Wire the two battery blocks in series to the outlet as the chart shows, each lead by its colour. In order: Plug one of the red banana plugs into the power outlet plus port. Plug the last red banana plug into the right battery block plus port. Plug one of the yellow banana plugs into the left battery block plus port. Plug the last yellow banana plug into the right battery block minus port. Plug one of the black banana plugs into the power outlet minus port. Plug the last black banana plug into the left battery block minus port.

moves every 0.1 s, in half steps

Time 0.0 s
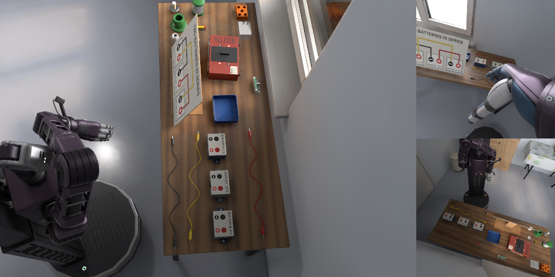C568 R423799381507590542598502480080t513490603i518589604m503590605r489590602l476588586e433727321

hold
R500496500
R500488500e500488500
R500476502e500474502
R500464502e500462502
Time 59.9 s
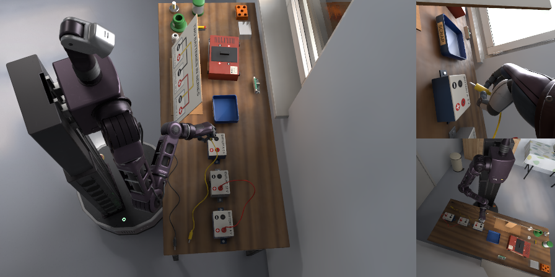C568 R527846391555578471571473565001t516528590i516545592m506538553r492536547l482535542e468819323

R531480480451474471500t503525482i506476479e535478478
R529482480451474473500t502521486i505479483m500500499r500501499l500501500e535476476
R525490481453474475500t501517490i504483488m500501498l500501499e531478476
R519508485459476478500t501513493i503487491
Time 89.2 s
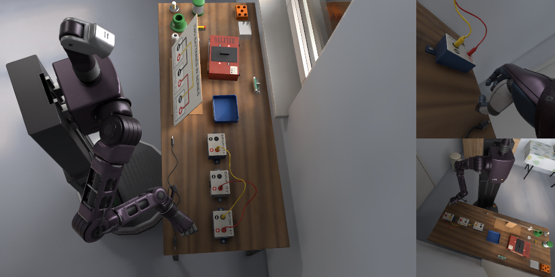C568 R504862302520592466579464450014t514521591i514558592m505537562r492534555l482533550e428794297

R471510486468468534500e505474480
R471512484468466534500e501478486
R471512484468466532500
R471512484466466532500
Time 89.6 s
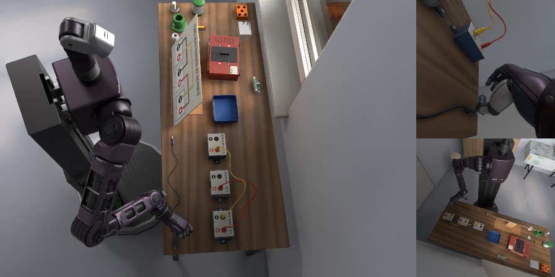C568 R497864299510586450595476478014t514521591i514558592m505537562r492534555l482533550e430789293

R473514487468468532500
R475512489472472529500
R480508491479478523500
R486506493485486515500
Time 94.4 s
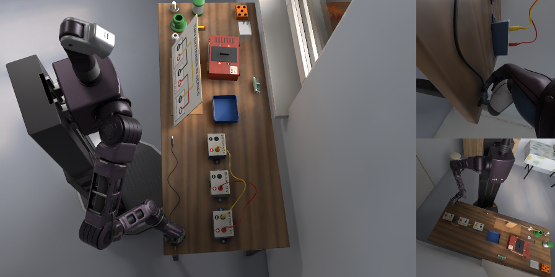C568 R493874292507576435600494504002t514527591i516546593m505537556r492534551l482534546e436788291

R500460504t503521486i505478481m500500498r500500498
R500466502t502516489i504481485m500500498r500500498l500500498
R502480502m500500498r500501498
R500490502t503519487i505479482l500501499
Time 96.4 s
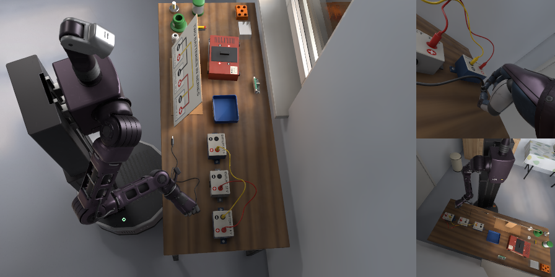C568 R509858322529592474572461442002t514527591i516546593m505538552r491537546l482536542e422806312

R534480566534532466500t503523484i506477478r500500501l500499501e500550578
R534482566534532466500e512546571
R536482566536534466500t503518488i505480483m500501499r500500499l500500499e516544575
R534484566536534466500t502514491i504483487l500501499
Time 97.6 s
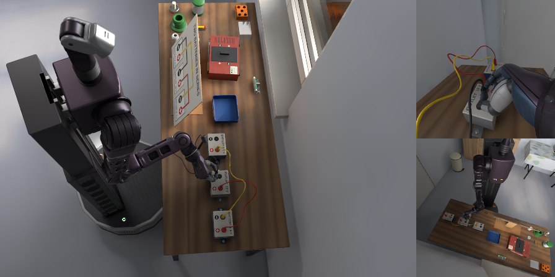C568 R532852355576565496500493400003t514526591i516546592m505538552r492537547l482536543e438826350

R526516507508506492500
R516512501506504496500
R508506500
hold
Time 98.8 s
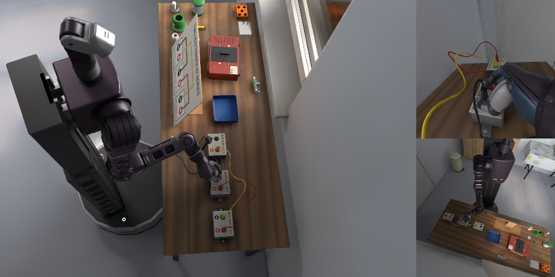C568 R535854356577563496498496400003t514526591i516546592m505538552r492537547l482536543e441827353

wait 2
R500504502502500500500
R500508502504500502500
R500514502506500502500
R502518502506500502500
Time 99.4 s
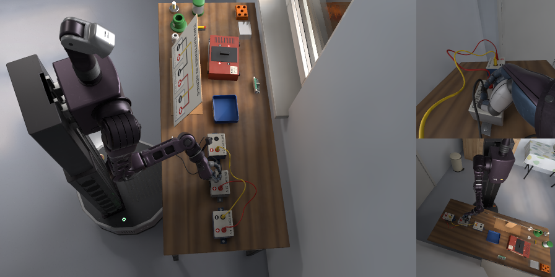C568 R535855356577564497498499400003t514526591i516546592m505538552r492537547l482536543e441827353

R500520502504500502500
R500518502
R500516502
R500514502t502516492i503483487
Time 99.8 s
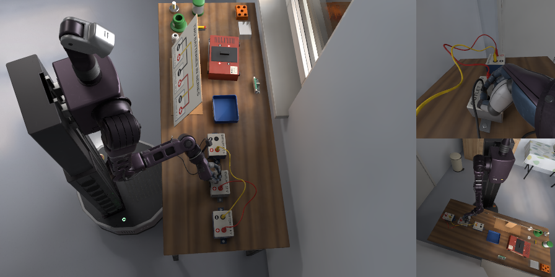C568 R535859356576565499497501400003t514526590i516546592m505538552r492537547l482536543e442827353

Rt502518489i504481484
R500506502t503521487i505479481
Rt503523485i506477479
Rt503526482i506476475
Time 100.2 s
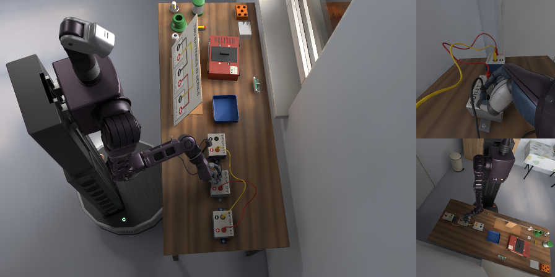C568 R535859355576565499497501400003t516526591i516546592m505538552r492537547l482536543e442827353

Rt503527480i507475474
hold
Rt501515492i503484489
Rt500499500i500499500
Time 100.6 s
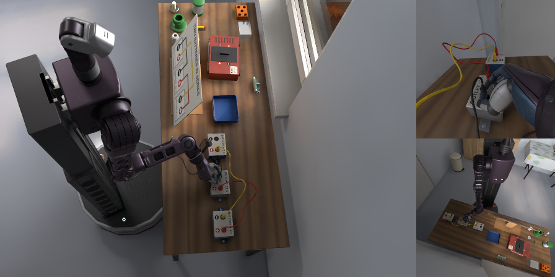C568 R535859356576565498497501400003t516527591i516546592m505538552r492537547l482536543e442827353

Rt500497500i500502500
Rt500495500i500504500
Rt499493500i499510499m500499502r500500501l500499501
Rt499496500m500498506r500498505l501498503
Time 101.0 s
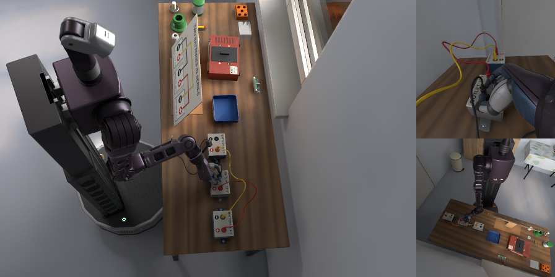C568 R536860356576565499498501400010t516521591i516551592m505538553r492536547l482535543e442827353

Rt499501500i499505500m500498506r500499503l501498505
Rt499503500m500499506r500498505l500499503
Rm500500504r500500503
Rt500502500m500501503l500500501
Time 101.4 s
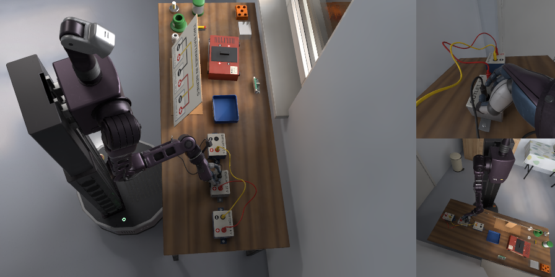C568 R536860356576565499498501400011t515522591i515556592m505536560r492534552l482533547e442827353

R500498502r500500502
R500498504m500500501r500499502l500500501
R500494504r500500501l500500501
R500488504r500500501l500500501
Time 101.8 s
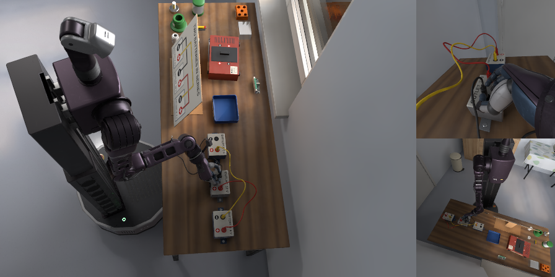C568 R536859356576565499498501400010t515524591i515556592m505537562r492534555l482533548e442827353

R500482502l500500501
R502478502
R502482502l501500501
hold
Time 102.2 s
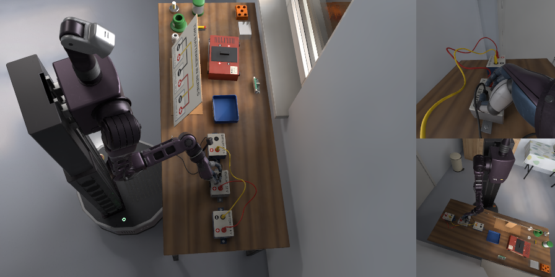C568 R536855356576565499498501400010t515524591i515556592m505537562r492534555l482533549e442827353

hold
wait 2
Rt500504500i501494500
hold
Ri501494500
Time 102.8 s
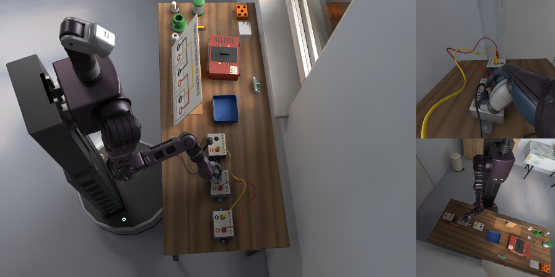C568 R536855356576565499498501400004t515527591i515551592m505536562r492534555l482533550e442827353

Rt500502500i500494500
Ri500494500
Rt500502499i501494499
Rt500497500i501494499
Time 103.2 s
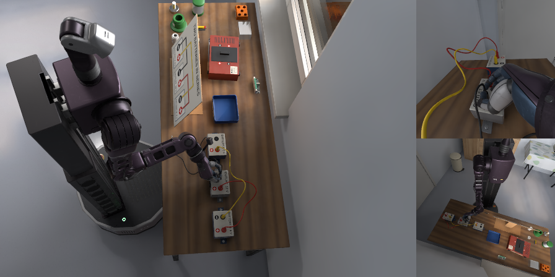C568 R536855356576565499498501400000t515528591i516545592m505536562r492534555l482533550e442827353

Ri501495498
Rt501507497i501494496m500500499r500500499
Rt501515493i502490492m500500497r500500497l500500498
Rt501515493i502489492
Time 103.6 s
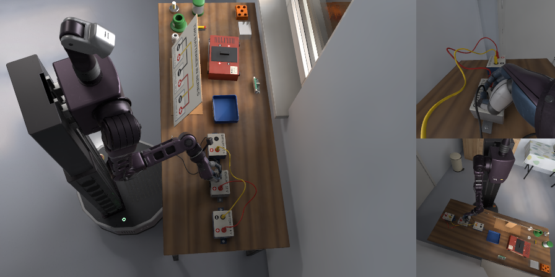C568 R536856356576565499498501400000t515528591i516543592m505537560r492534554l482533548e442827353

Rm500500497l500500498
Rt501509496i502493495m500500497r500500498l500500498
Rr500500498
Rm500500497r500500498l500500498
Ri502492495r500500498
hold
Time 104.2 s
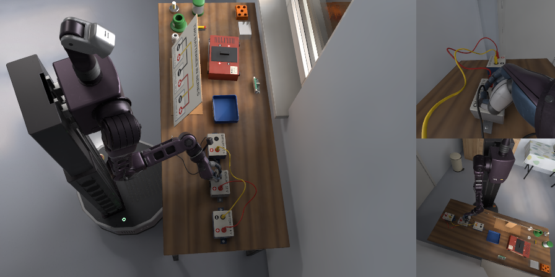C568 R536855356576565499498501400000t515528591i516543592m506537555r492534550l482533545e442827353

R498500500m500500498r500500498l500501498
R498502500
R500504500
R500506500t501510495m500501499r500501499l500501499
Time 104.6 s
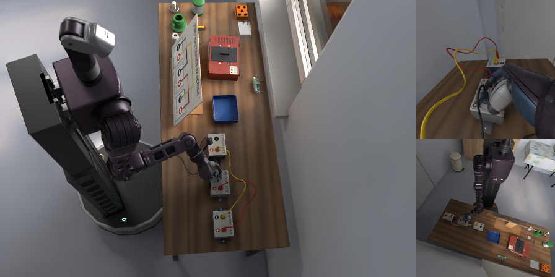C568 R536856356576565499498501400000t515528590i516543592m506537553r492534548l482534543e442827353

R500514500t501512494i502490493
R498520500t501514493i503489492
R498522500t501515493i503487491r499501499
R498522500t501516492i503486490
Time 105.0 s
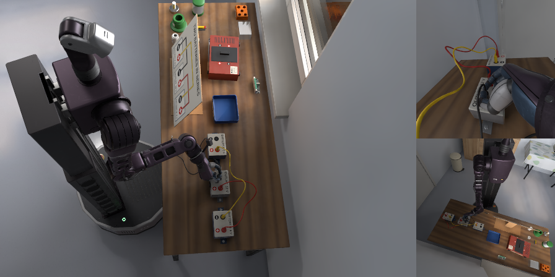C568 R536857355577564499498501400000t516529590i516543591m506538553r492535547l482535543e442827353

Rt501518491i503485489
Rr500501500
Ri503485489
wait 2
R498510502
R498504502
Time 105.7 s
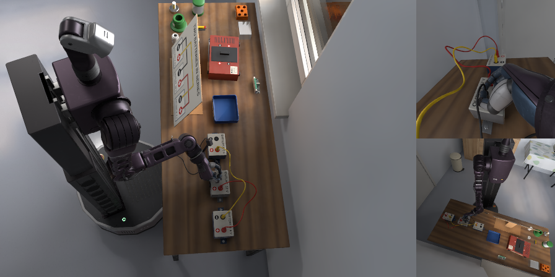C568 R536857355577564499498501400000t516529590i516543591m506538553r491536547l482535543e442827353

R498498502
R498494502
hold
hold
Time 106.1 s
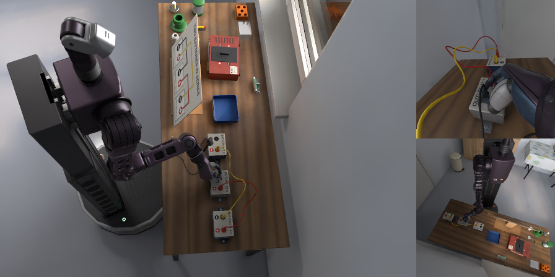C568 R536857356576565499498501400000t515530590i516543592m506538553r491536547l482535543e442827353

Rt501515492i503486490
Rt501516491i503485489
Rt502517490i504484488
Rt503523483i505478480e507500486
Rt503522485i505480482e513500473
Rt503523483i505479480e518498465
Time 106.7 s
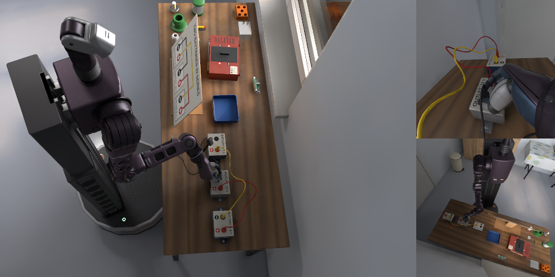C568 R536857356576565499498501400000t515531590i516543592m506538553r491536547l482535543e443827351

Rt503521486i505482484
R498500500t501510494i502494493m500499504r500499503l500500502e509498484
Rt499496499i499509499m500501506r500497505l501497504
Rt499490501i498514500m500500506r500499504l501498506
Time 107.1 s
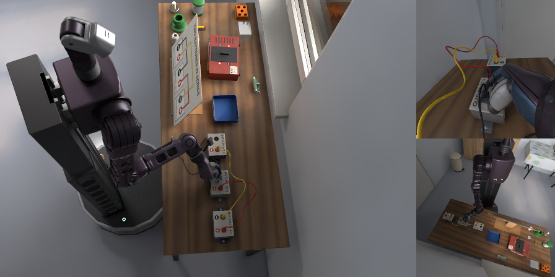C568 R536857356576565499498501400000t515531590i516544591m506537555r492535549l482535544e445826347

R494498500t498489501i498514500m500500503r500500502
R488496501t499492501i499508501m500500502r500500502l500500503
R476494503t500498500i500502500m500499503
R460492502r500500502
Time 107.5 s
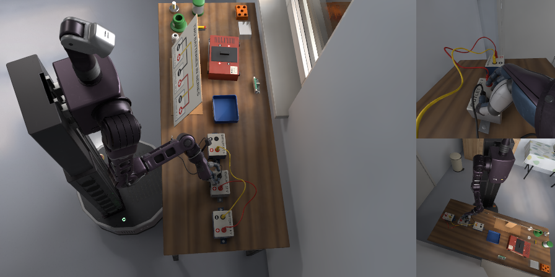C568 R535856355576565499498501400015t514520591i514558591m506537560r492534553l482533549e443826347

R442490501498492500500r500500502
R426490502496480502500
R422492506494466506500e417468451
R425496514490456507500e421462444
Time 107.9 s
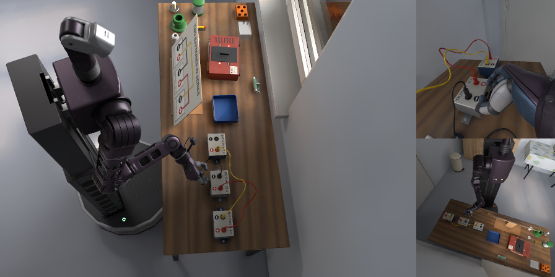C568 R522854356575566504506499400014t514521591i514558591m506536562r492534555l482533550e429822340

R439502523488450507500
R452510531488448507500
R462516538490446507500
R466518542490444507500
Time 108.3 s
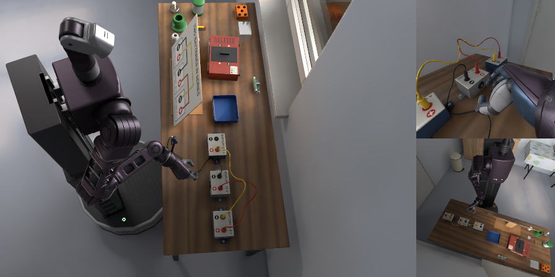C568 R509856362565571526544492411014t514521591i514558591m506536562r492534555l482533550e422815327

R466516544488444507500
R466516542487444509500
R466518542487444509500
R466518542489446509500
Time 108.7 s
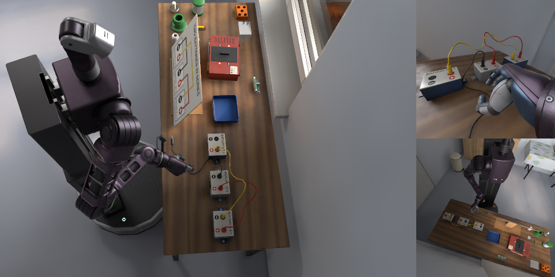C568 R502860371547578542575489435014t514521591i514558591m506536562r492534555l482533550e425810316

R468516544490446507500
R468516544488444507500
R468518544488444507500
R468518544487444509500e570492466
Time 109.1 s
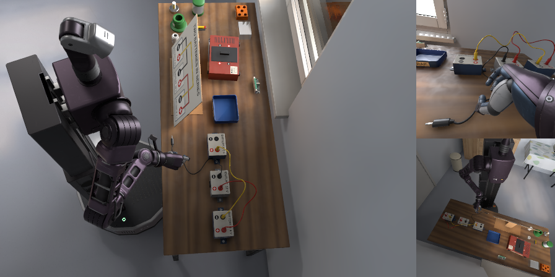C568 R495863379529583548593489464014t514521591i514558591m506536562r492534555l482533550e433808308

R470516542489448509500e574494472
R472514539490454507500e565496481
R478512531492464508500e549498491
R485508523494474506500
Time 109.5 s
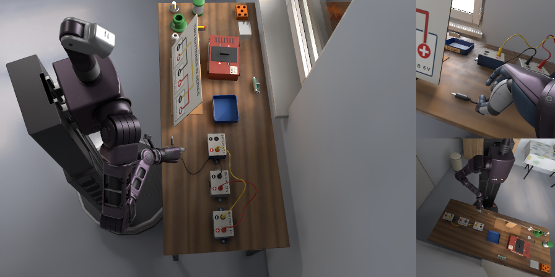C568 R488866387506588548600493500014t514521591i514558591m506536562r492534555l482533550e446807304

R491504514498484504500
hold
R500500502500498500500
hold
hold
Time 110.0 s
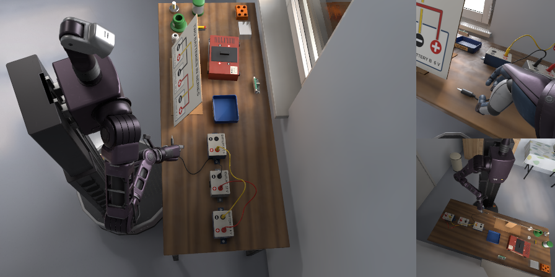C568 R486867388501588547600495508014t514521591i514558591m506536562r492534555l482533550e448807304

hold
hold
R502500504
hold
R502500504
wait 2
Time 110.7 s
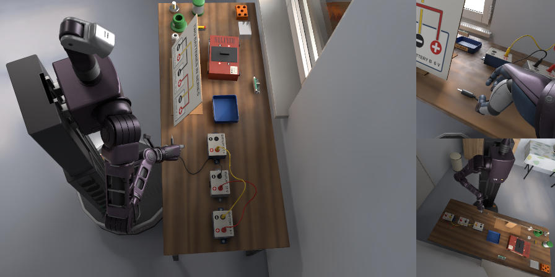C568 R487867389501588547600495508014t514521591i514558591m506536562r492534555l482533550e449807304

R499508510
R501516518
R500528528
R500536534
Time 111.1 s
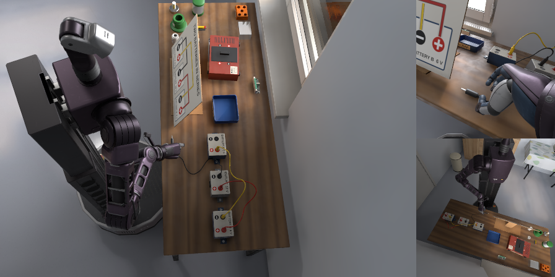C568 R487871392501588547600494508014t514521591i514558591m506536562r492534555l482533550e448810307

R500536532
R501532524
R499524514
R500516506500498502500
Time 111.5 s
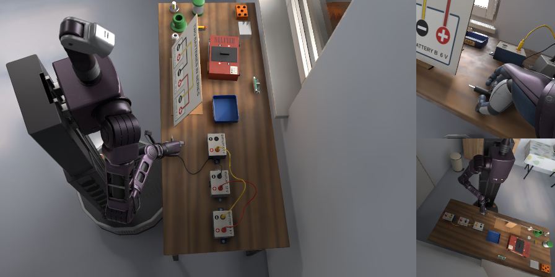C568 R487876397501588547600495508013t514521590i514558591m506536562r492534555l482533550e447814313

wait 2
Rt499500501
R500504502
hold
Rt499504501i500495500
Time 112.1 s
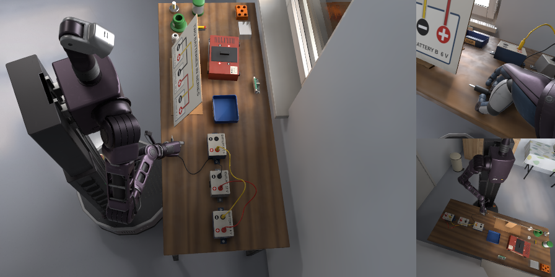C568 R487877396500588547600495508013t515522589i514558591m506536562r492534555l482533550e448814313

hold
R502504502i500495500
Rt499503501i500495501
hold
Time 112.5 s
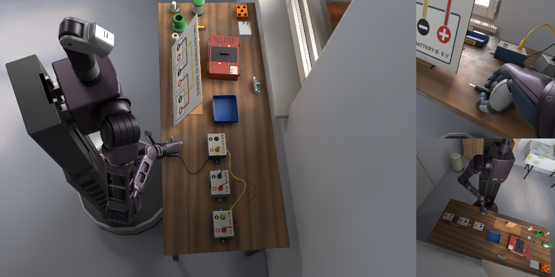C568 R486877396500588547600496508006t516525590i515552592m506536562r492534555l482533550e448814313

Rt499498501i501495500
Ri501494500
hold
Rt499499501i500499500
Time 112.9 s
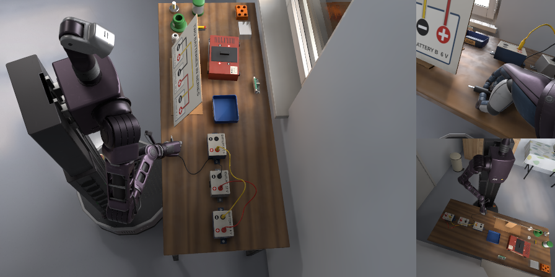C568 R487877396500588547600495508004t516524590i516546592m506536562r492534555l482533550e448814313

Rt500511496i502491493m500500499r500500499l500500499
Rt501521489i504482485m500500497r500500497l500500498
Rt503527482i506478478l501500498
R502498502t503526483i506478480m500500497r500500498l501501498
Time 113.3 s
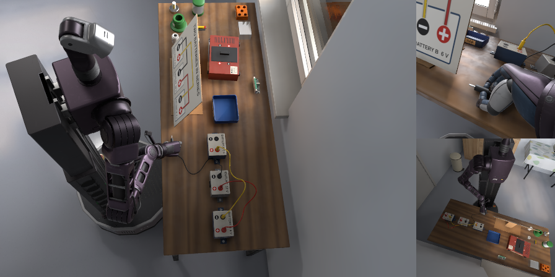C568 R486877396500588547600495508001t516527589i516545591m506536560r492534553l482533548e448814313

R502490502t503527482i506476479m500500497r500500498l501501498
R502478502t503525483i506477481r500500498l500500498
R500464500t502520487i505480485m500500497r500500498l500500498
R500462500t501516491i504483489r500500498l500500498
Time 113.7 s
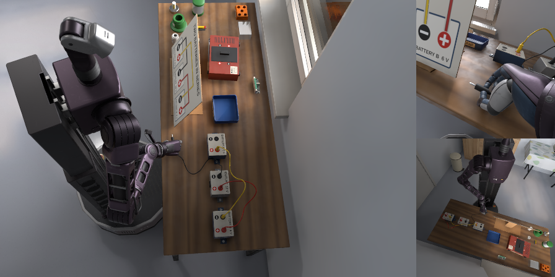C568 R487874397500588547600495508000t516528590i516545591m506536557r492534551l482534546e449813312

R500468500t501512493i503487492m500500497r500500498
R500480502r500501498l500500498
Rm500501498r500501498
hold
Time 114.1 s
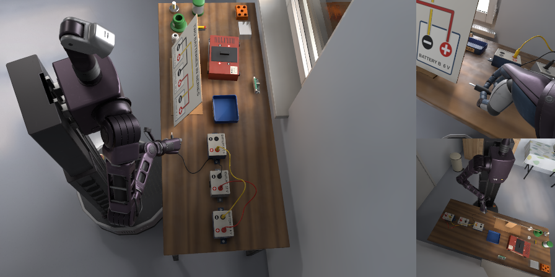C568 R487868396500588547600495508001t516527590i516545592m506537554r492535548l482534544e449812310

hold
R506498502496498496500
R512494503490494491500
R520488505481488485500
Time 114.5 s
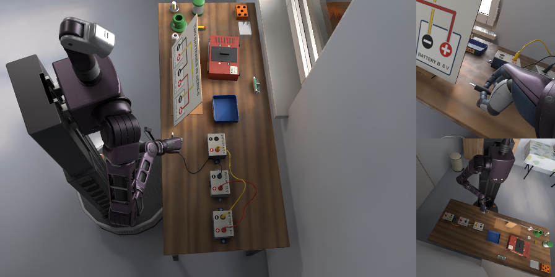C568 R488867396503590543599492511001t516527590i516545592m506537553r492535547l482534543e450812310

R528484508473484479500e521510511
R538478508465480472500e527512517
R542476508460476468500
R544474506458474466500
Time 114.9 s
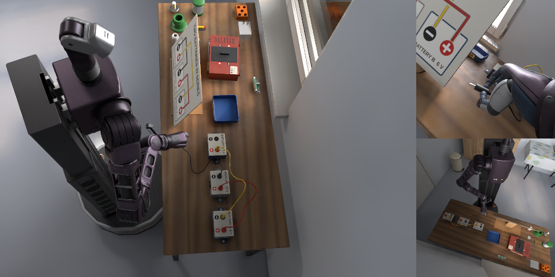C568 R496863397516596522593478529001t516527590i516545592m506537553r492535547l482534543e456814313

R544474506458474466500
R544476506458474466500
R544476508456474466500
R544478508456474466500
